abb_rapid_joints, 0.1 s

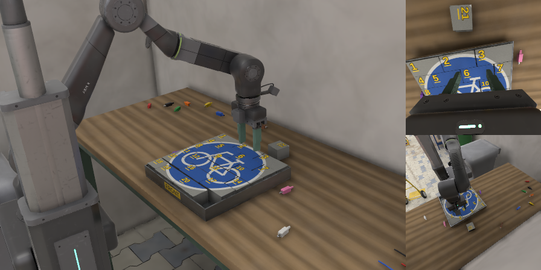R joints 102 48 66 0 66 -11, -125 -568 946, 0 1 -100, -100 0 0, 60. Torso joints 456. Camera -1097 134 1555, 79 -44 -43, -52 -85 -7
MoveAbsJ [101.6,47.8,66.4,-0.3,66.1,-11.5], vmax, fine, tool0;
g_MoveTo 60.2;
Set_torso [456.1];

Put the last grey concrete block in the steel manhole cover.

MoveAbsJ [99.8,54.5,53.8,-0.4,71.5,-8.6], vmax, fine, tool0;
